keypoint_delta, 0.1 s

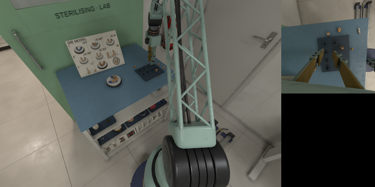R 93 676 953, -1 100 -1, 36 -1 -93, 42. Base. Camera 761, 0 77 64, 100 0 0

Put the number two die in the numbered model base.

R544505522496500500510501506 B500500500
